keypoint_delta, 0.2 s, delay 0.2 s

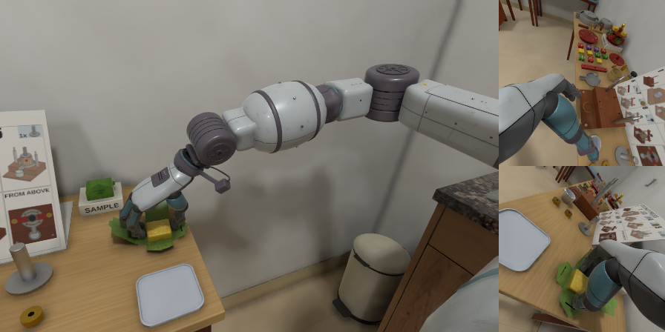R -180 424 496, -9 97 23, -92 1 -38, 58, tips 21 19 153, 30 97 154, 6 97 154. L -392 233 67, -12 67 74, 78 -39 49, 119, tips 21 13 152, 30 -130 154, 6 -130 154. Camera 453, 3 45 89, 100 -8 0

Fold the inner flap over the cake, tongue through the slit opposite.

R493475504498507489490499486t500499500i500500500m500501500 L500500500500500500500500500i500500500m500500500
